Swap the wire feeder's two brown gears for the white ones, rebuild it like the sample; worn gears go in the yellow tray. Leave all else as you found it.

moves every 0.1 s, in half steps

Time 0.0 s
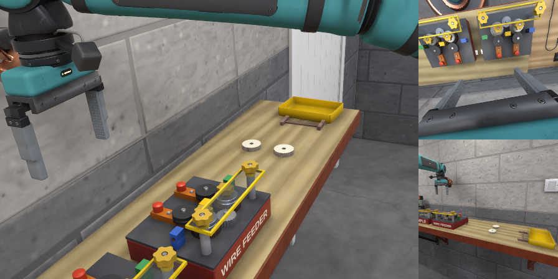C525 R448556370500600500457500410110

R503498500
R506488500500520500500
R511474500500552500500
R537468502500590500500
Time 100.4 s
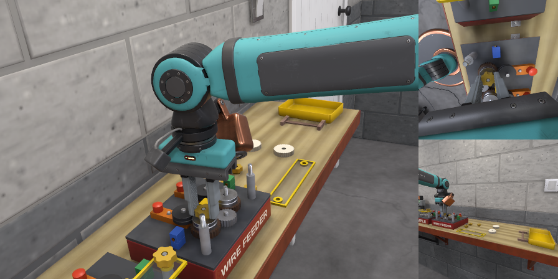C525 R489595386500600500404500529026

R501498499500366500500
R501498499500366500500
R501498499500364500500
R501498499500364500500
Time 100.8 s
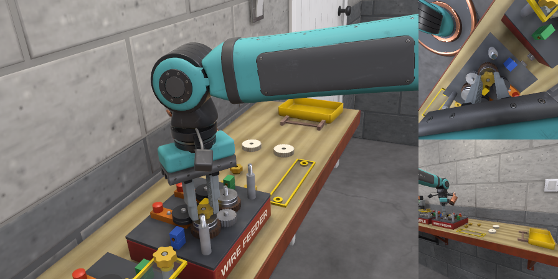C525 R489595386500600500413500451026

R501498499500364500500
R501498499500364500500
R501498499500364500500
R501498499500364500500
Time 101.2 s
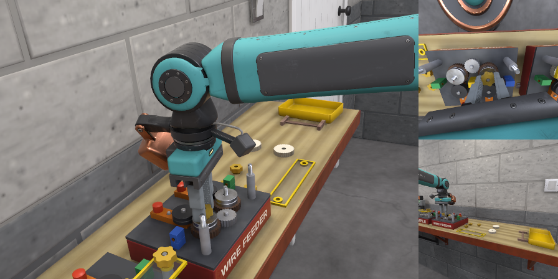C525 R488595386500600500476500403026

R503498500500364500500
R503498500500364500500
R503498500500364500500
R503498500500366500500
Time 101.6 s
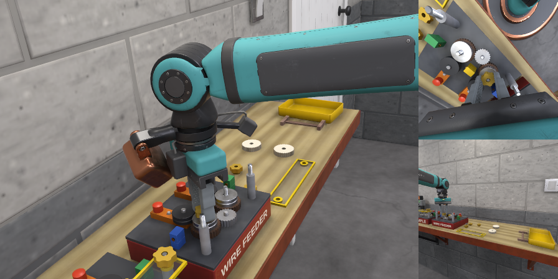C525 R488595386500600500555500416026

R503498500500366500500
R503498500500364500500
R503498500500364500500
R503498500500364500500
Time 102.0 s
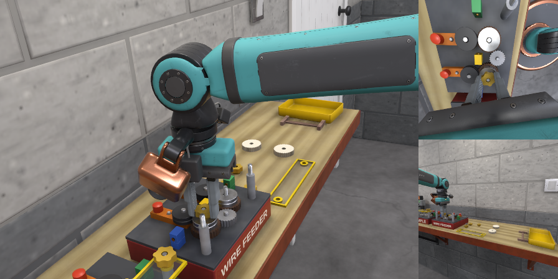C525 R489595386500600500598500482026

R503498500500364500500
R503498500500364500500
R503498500500364500500
R501498501500366500500
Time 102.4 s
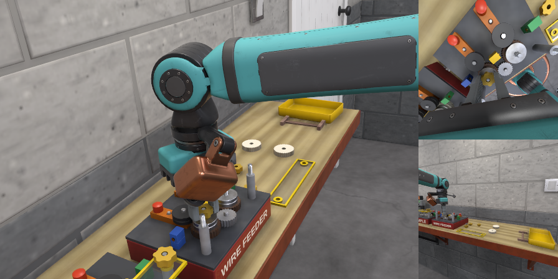C525 R489595386500600500580500559026

R501498501500394500500
R500498500500436500500
hold
hold
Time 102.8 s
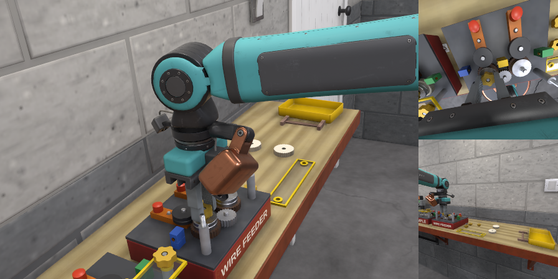C525 R489595386500600500552500585026

hold
R500498500500502500514
hold
hold
